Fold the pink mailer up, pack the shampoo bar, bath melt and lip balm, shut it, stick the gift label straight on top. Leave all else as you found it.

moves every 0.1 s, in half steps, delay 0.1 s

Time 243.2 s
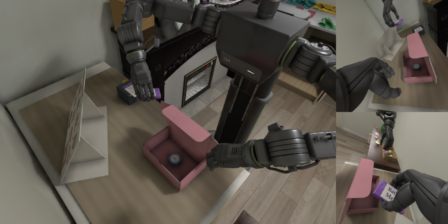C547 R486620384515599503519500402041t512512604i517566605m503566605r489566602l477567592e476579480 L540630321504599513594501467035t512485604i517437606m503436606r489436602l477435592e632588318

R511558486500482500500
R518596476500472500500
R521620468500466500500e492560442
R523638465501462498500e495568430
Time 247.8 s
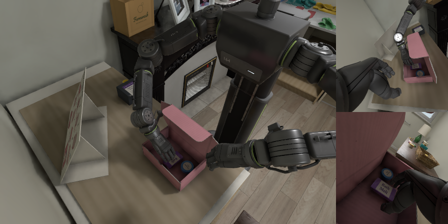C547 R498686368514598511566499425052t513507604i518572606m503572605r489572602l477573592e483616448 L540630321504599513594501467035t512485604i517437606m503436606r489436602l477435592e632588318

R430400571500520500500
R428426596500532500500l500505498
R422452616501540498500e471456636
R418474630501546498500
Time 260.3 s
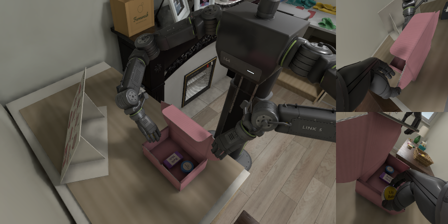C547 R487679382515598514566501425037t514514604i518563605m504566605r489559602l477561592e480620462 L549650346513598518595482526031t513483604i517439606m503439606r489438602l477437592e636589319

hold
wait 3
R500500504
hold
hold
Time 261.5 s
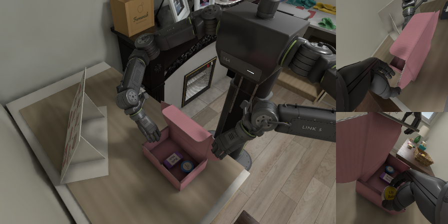C547 R488678380515598513566500425037t514514604i518563605m503566605r489559602l477561592e481620461 L549650346513597518595482526031t513483604i517439606m503439606r489438602l477437592e636589319

R543524437497500505500e517510440
R538556448502500508500
R533578467507500512500
R522586488512500515500
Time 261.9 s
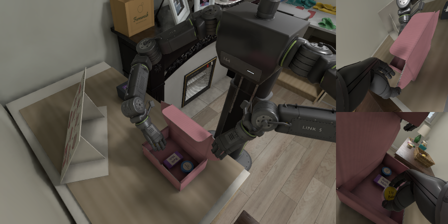C547 R494685372512598514566503425037t513514604i518562605m503565605r489559602l477561592e484622452 L549650345513597518595482526031t513483604i517439606m503439606r489438602l477437592e636589319

R515580503515500517500
R509568508513500513500
R506556506
R502538504504500505500
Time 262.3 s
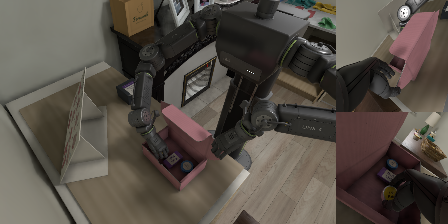C547 R495696372505598521566513426037t513514604i518562605m503565605r489559602l477561592e487626447 L549650346513597518595482526031t513483604i517439606m503439606r489438602l477437592e636589319

hold
hold
hold
R500506504
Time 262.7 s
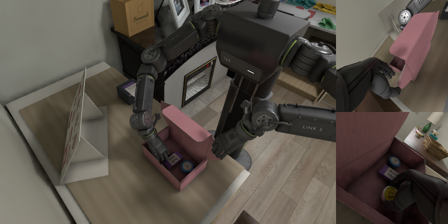C547 R496698372504598521565513426037t513514604i518562605m504565605r489558602l477561592e488627447 L550650346513598518595482526031t513483604i517439606m503439606r489438602l477437592e636589319

hold
Rt500515498i499493499m500496500r501498500
Rt500505500i500498500m500499500r500499500
Rt500499500i500501500m500501500r500501500
Rt500499500i500501500m500501500r500501500l500502500
Rt500499500i500502500m500503500r500503500l500503500
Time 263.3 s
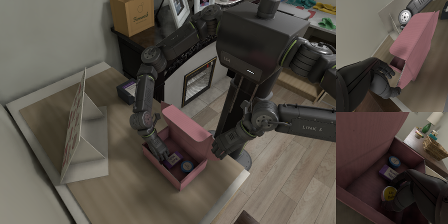C547 R496698372504598521565513426041t513511605i518563606m504565604r489559602l477562592e488627447 L549650346513597518595482526031t513483604i517439606m503439606r489438602l477437592e636589319

Rt500499500i500503500m500504500r500503500l500504500
Rt500495500i500507500m500508501r500508500l500507500
Rt500492500i500510500m499513501r500512500l500511500
Rt500494500m499515501r500512500
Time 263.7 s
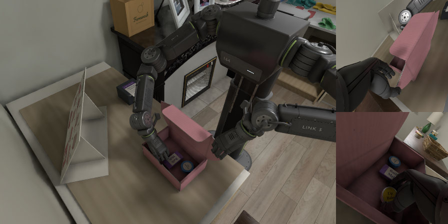C547 R495698372504598521565513425049t513507605i518570606m504567604r489567602l476570592e488627447 L549650346513598518595482526031t513483604i517439606m503439606r489438602l477437592e636589319

Rm499516501
R502502501m499513501l500502499
R502486501
R502466501500500500500
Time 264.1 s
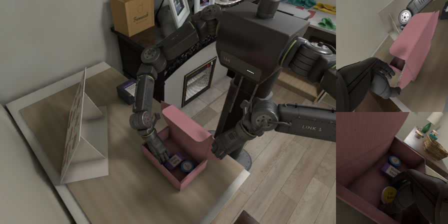C547 R495698372504598521565513426062t513504605i518574606m503582606r489575602l477574592e488627447 L549650346513597518595482526031t513483604i517439606m503439606r489438602l477437592e636589319

R499444494493500493500m500501500e484476511
R498430492485500486500t500502500i500498500r500497500l500500499
R491414496482498484500t500508500i500496500m500492500r500495500l500498499
R483404508485500486500t500511500i500493500m500489500r500492500l500496499
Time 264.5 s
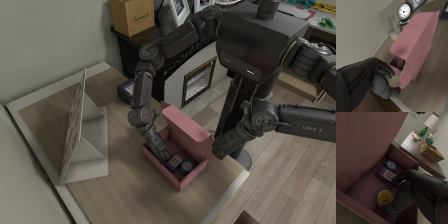C547 R495689371509598516566506425059t513506605i518573606m503582606r489572602l477571593e485624450 L549650346513597518595482526031t513483604i517439606m503439606r489438602l477437592e636589319

R472416532492500490500t499511500i500489500m500489500r500489500l500492499
R461438556498500492500t499510500i500488500m500489500r500488500l499490499
R458468565502500494500t500508500i500492500m500488500r500495500l500496500
R460490565503500495500t500503500i500494500m500488500r500495500l500495500
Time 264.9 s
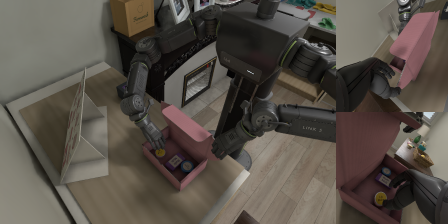C547 R490678377513598512566501425033t512518605i518560606m503567606r489560602l477562592e481620458 L549650346513597518595482526031t513483604i517439606m503439606r489438602l477437592e636589319

R474502548i500498500m500495500
R484502528502500497500t500505499i499495499m500499499
Rt500502500i500499500m500497500
R500500504t500504499i500497499m500497499
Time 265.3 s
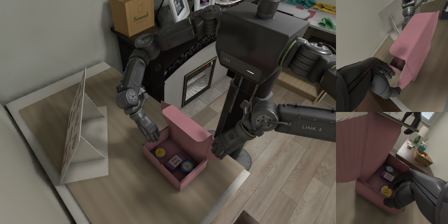C547 R487679382515598513566500425024t513522604i518556605m503561605r489558602l477559592e480620462 L549650346513597518595482526031t513483604i517439606m503439606r489438602l477437592e636589319

Rt501509498i500495499m500495499
Rt500499500i500501500m500499500
R502504501m500499501 L501502503t500498500i500504500m500503500r500503500l500503500
R501526503e504506491 L502516501t500496500i500503500m500502500l500504500
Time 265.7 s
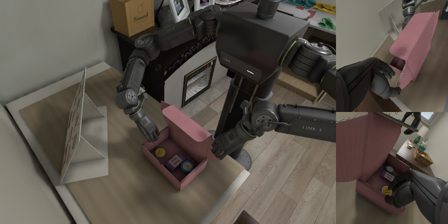C547 R487679382515598514566500425020t513524604i518555605m503558605r489558602l477559592e480620462 L549650346513597518595482526030t513482604i517439606m503440606r489439602l477437592e636589319

R501552503m500499500 L502532501t501486497i500508498m500504498r500503500
R501578503 L500544500t500499500i500501500m500501500
R502592501 L501546503t501492498i500506499m500504499
R502588501 L501534503t499505502i500498501m500500501
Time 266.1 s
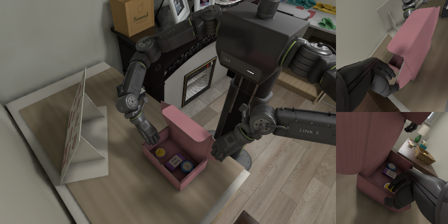C547 R487688382516598514566500425023t513522604i518557605m503557605r489558602l477559592e482624460 L549656345513597518595482526019t513475603i517444605m503443605r489442602l477440592e635591319

R502574504t500503500i500498500m500497500r500497500l500497500 Lt500502501i500501500m500502500r500502500l500503500
R502554504t500505500i500496500m500495500r500495500l500495500 Lt499500501i500503500m500504500r500505500l500505500
R503536502i500495500m500495500r500495500l500495500 L502502501t500496500m500505500l500505500
R502520501t500504500i500495500m500495500r500495500l500495500 Li500504500m500504500r500505500l500505500
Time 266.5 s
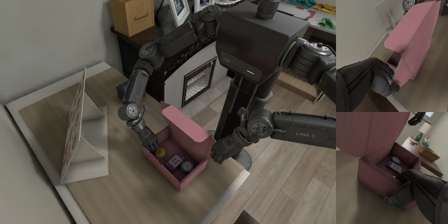C547 R487699382516598514566500425014t513526604i518553605m503552605r489553602l477554592e486629457 L549658346513597518595482526014t513474604i517448605m503448605r489446602l476445592e635592319

Rt500504500i500495500m500495500r500495500l500495500 L500500500499500502500t500496500i500504500m500504500r500505500l501505500
R501506503t500504500i500495500m500495500r500495500l500495500 L498498499500506504500t500496500m500505500r500505500l501505500
Rt500504500i500495500m500495500r500494500l500495500 L495498497500512507500t500496500i500504500r500505500l500505500
Rt500499500i500495500m500499500r500494500l500495500 L490498493501522513500t500496500i500504500m500505500r500505500l500505500
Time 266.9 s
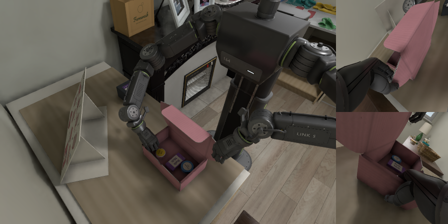C547 R487699382515598513566500425008t513528605i518548606m503548606r489548602l477549592e486630457 L549658345512598517596484524007t513471604i517452605m503452605r489451602l477451592e635593319

Ri500494500r501494500l500495500 L487500491501530517500t500496500i500504500m500505500r500505500l500505500
Rt500509498i499497499m500497499r501498499l500495500e503502495 L484500492503536521500t500501500i500501500m500505500r500505500l500504500e509498501
Rt502522492i499492495m501494497r501496498l501498500 L482500491503538521500t500493498i500503499m500500499r500504500l500503500
Rt504532486i499487493m501491496r501495498l501498499 L479500491505540522500t501481492i500509496m500502498l500502500
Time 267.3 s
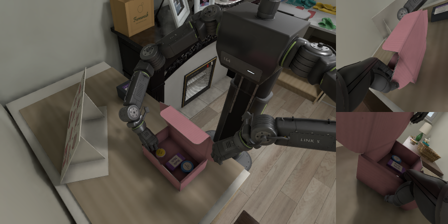C547 R487699382515598513566500425005t513528605i517546606m503546605r489546603l476545592e486630457 L547658344506598517600493507003t513471605i517453605m503457605r489457602l477456592e637593319

Rt504532484i499486493r501495498l502497499 L478498493505538522500t503470486i499514494m500504497
Rm500492496 L477500495506540523500t503470484i499515493m500505497
Ri498486493l501498499 L478500498508540522500t503473486i499517492m500504498r500501500l500501500
Rl501497499 L476500496508540522500i500519492m501504498
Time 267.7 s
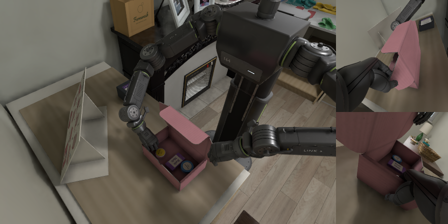C547 R487699382514598513567500426004t513529605i514545605m503546605r490546603l476545592e486630457 L543658342498598521598505483000t513465603i517453605m503458603r489459602l477457592e637594319

L475500498509540520500t503475487i500519491m501505498
L476500501510540521500
L476500504511540519500
L476500504513540520500
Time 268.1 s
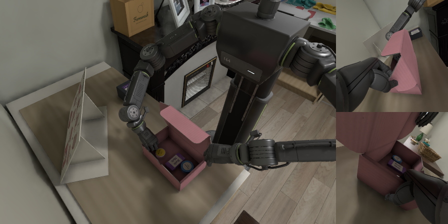C547 R487699382514598513567500426004t513529605i514545604m503546605r490546603l476545592e486630457 L540658342494596526593515466000t514466603i518454605m504458604r489459602l476458592e634598319

L477500506514540519500
L476500508514540519500
L477500509515540517500
L480500509515534514500
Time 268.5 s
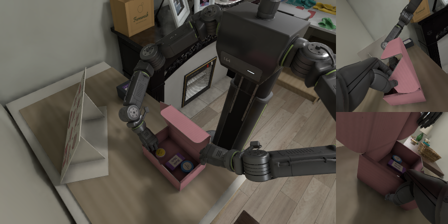C547 R487699382514598513567500426004t513529605i514545604m503546605r490546603l476545592e486630457 L536658343491594534582526449000t513465603i518454605m504458604r489459602l476458592e629604318

L485500509511528512500
L490500508507518507500t502476487m500507496
hold
hold
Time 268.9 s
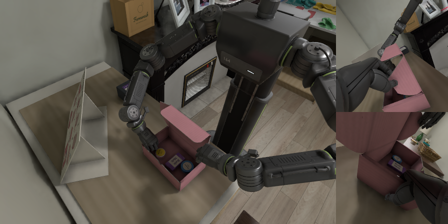C547 R487699382514598513567500426004t513529605i514545604m503546605r490546603l476545592e486630457 L534658343491591540574533441000t513465603i518454605m502457604r489459602l476458592e625608319

hold
hold
L500498504501494498500t502482492i499514494m502506497e497490498
Rt503531484i502485493 L497496508503488495500t501494498i500505498m501502499e506490499
L495494511504480491500t500501500i500499500m500499500r500499500l500499500e508486498
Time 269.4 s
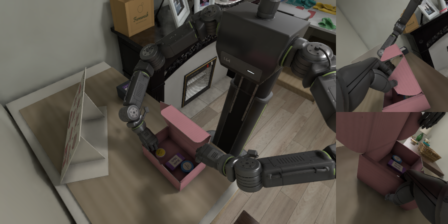C547 R487699382514598513567500426004t513529605i516545605m503546605r490546603l476545592e486630457 L534658344491591540575533442000t513466603i518454606m503457604r489459602l476458592e625607319

Ri501486494 L494494513504472486500m499500500e508486498
Ri497491496 L490494512503466481500i500499500m499499500r500498500l500498500e502478497
Ri496493497m501493497 L484496511502462478500r500499500l500499500
L480498509500460478500t501501499i500496500m500496499r500496500l500496500
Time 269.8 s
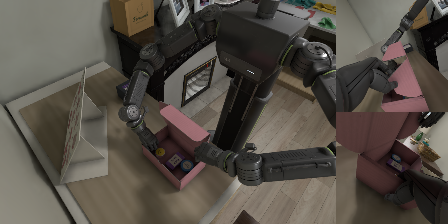C547 R487699382514598513567500425004t513529605i519545605m503546605r490546603l476545592e486630457 L533658345493591541586526456002t512469604i518453605m502455605r489458602l476456592e626604318

Ri498489496l502496499 L478500508497458479500t501502500i500497500m500495500r500495500l500495500
L478500508495456482500t501508500i500492500m500489500r500487500l500490500
L479498510492454487500t501505500i500497500m501495501r500493500
L479498510490454493500t501510500i500493500m501492501r500490500l500490500
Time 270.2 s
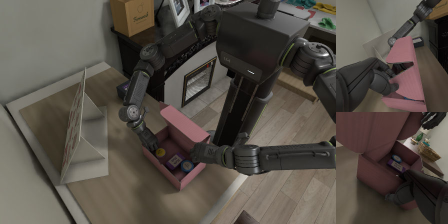C547 R487699382514598513567500426004t513529605i519545605m504546605r490546603l476545592e486630457 L530658346494593537596516476018t512477604i518446605m502447604r489448602l476447592e624598318

L479496510489454498500t502505500i500497500m501497501r500496500l500494500
L481496511492456502500t502509500i500492500m501492501r500491500l500491500e473432501
L481494514495460504500t502504500i500497500m501497500r500497500l500496500e480460501
L483494515497466505500t502508500i500493500m501493500r500492500l501493500e493500500
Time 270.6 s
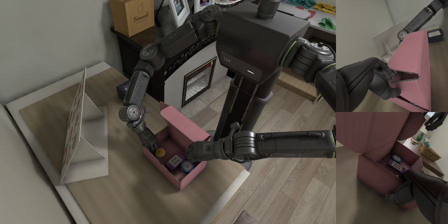C547 R487699382514598513567500426004t513529605i519545605m504546605r490546603l476545592e486630457 L526658347486594529599515501035t511487604i518440605m503440605r489440602l476438592e621589318

Rt502524490i498491496m500494497r500496498l502497499 L484494514498474506500t503507500i500494500m500494500r500494500l501494500e501522498
Rt501508498i499497499m500498499r500499499l501499500 L487496508498482506500
R501498503t500499500i500501500m500501500r500501500l500501500 L494498501499486502500i500497500m500497500r500497500l500497500
R501478503t500499500r500502500l500502500 L509500487499482494500t504502500i500497500m500496500r500496500l500496500
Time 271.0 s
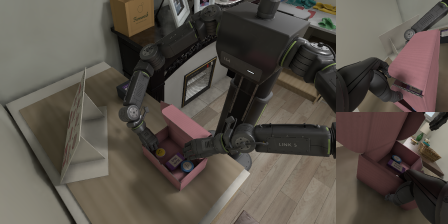C547 R487699382515598513567500425007t513527605i518546606m503547605r490547603l476546593e486630457 L525657348481594527598517511048t512495604i518434605m503434606r489434602l477432592e622591317

R499450502t500499499i501502500m500502500r500502500l500502500 L524498470499472487500t502498500i500503500m500504500r500503500l500502500
R494410498499500502500t500499499i501503500m500503500r500503500l500503500e474456519 L540498457499464480500t500493501i500503500m500502500r500507500l500507500
R487380494498502503500e468442520 L548498448498466477500t500482499i500508499m500505499
R481368500497510505500t500495500i500509500m500508500r501507500l501507499e466434535 L544498447496486481500t501472496i499512498m500505498
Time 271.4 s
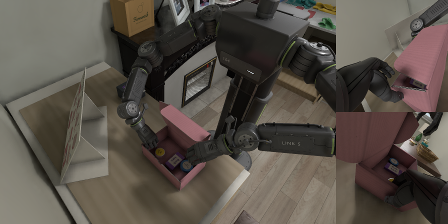C547 R486689382514598513566501425011t512525604i519549605m503549605r489549603l476548593e483624459 L529657342485596524596509525040t513489605i518437605m503437605r489439602l477437592e626592318

R473370509497522505500t500490500i499513500m500511500r500512500l501515499e469436549 L531498451495512485500t502469492i499514497m500507498
R469388523498536503500i499513500m500511500l500514499e474446566 L519498460494532491500t502478493
R465404532496544502500i499508500m500509500r500508499l500510500e478450574 L508496465492544495500t499512503i501493501m500499501r500499500l500499500
R466418538497550501500r500505499l500505500 L505494470492548497500
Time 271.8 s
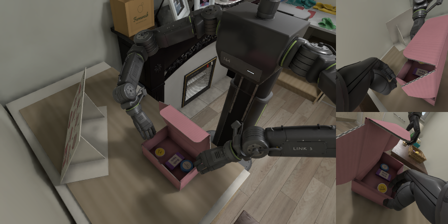C547 R481671383513599510554501416033t512516604i518562606m503561605r490561602l477563592e478615469 L533657335494597523599503515005t514463599i517449603m503443604r489440602l477438592e628588318

R468424541499552502500 L504494472492550497500i501491502
R476430541499554502500 L505494474494552498500i500497501
R482434543501554503500t500502500i500499500r500498500l500498500 L504496476494552498500
R494438542503554502500t501508499i499497499m500498499 L502498478496552500500
